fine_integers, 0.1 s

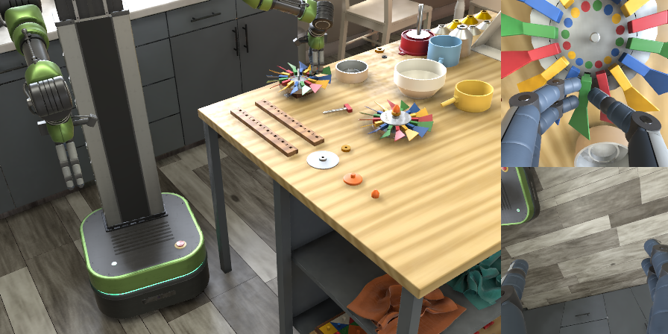R 659 -171 1046, 0 0 -100, 100 0 0, 126, tips 0 -75 146, 12 74 147, -12 74 147. L 130 737 886, 3 -5 -100, -99 15 -3, 7, tips 0 12 145, 12 -12 146, -12 -13 146. Base. Camera 1911 -129 1810, -78 26 -56, 35 93 -6
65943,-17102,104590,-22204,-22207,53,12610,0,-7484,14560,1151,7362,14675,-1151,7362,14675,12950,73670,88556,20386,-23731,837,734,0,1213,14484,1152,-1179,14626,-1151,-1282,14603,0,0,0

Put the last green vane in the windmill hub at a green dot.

65946,-17108,104591,-22204,-22206,55,12610,0,-7483,14560,1152,7360,14675,-1152,7360,14675,12912,73611,88228,20385,-23722,843,0,0,334,14144,1151,-459,14335,-1152,-640,14336,0,9,-1
